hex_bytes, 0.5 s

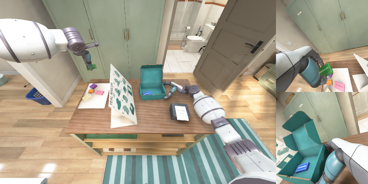R 229 661 631, -86 50 -7, -8 1 100, 119, tips 21 -23 146, 30 143 146, 6 141 147. L -350 399 633, -1 100 4, 47 4 -88, 39, tips 21 -29 153, 30 -88 154, 5 -89 154. Base. Head 0 47. Camera 1547, 0 73 68, 100 0 0

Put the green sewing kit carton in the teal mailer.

800800800800800800000800800800800800800800800800B34C075638028078B1CBC815800800800800800800800800800800800800800
